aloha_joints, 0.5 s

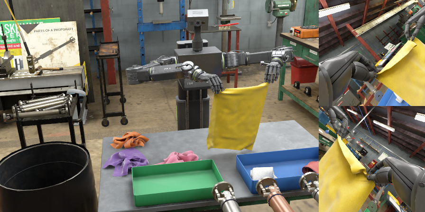R joints 96 42 -84 114 37 -42 63, 581 -13 1162, 53 37 -77, 63 44 64, 0, tips 16 43 104, 17 54 106, 3 39 105, -11 41 102, -23 42 92. L joints 113 72 -99 108 96 -23 5, 580 228 1193, 53 -37 -76, -63 44 -65, 0, tips 13 -34 105, 21 -40 105, 3 -41 106, -10 -38 103, -24 -40 92. Torso joints 707. Base. Camera 2143 -459 1735, -92 9 -37, 12 99 -4
[1.973, 1.255, -1.727, 1.892, 1.670, -0.400, 0.089, 0.00, 0.013, -0.034, 0.105, 0.021, -0.040, 0.105, 0.003, -0.041, 0.106, -0.010, -0.038, 0.103, -0.024, -0.040, 0.092, 1.667, 0.741, -1.459, 1.984, 0.641, -0.736, 1.097, 0.00, 0.016, 0.043, 0.104, 0.017, 0.054, 0.106, 0.003, 0.039, 0.105, -0.011, 0.041, 0.102, -0.023, 0.042, 0.092, 0.707, 0.000, 0.000, 0.000]

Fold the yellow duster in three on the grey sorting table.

[2.011, 1.402, -1.745, 2.148, 1.557, -0.643, 0.242, 0.00, 0.015, -0.052, 0.098, 0.017, -0.031, 0.100, 0.004, -0.035, 0.103, -0.010, -0.039, 0.103, -0.023, -0.041, 0.092, 1.677, 0.774, -1.498, 2.216, 0.769, -0.964, 1.122, 0.00, 0.014, 0.055, 0.098, 0.017, 0.046, 0.103, 0.004, 0.034, 0.103, -0.011, 0.041, 0.102, -0.023, 0.042, 0.092, 0.707, 0.000, 0.000, 0.000]
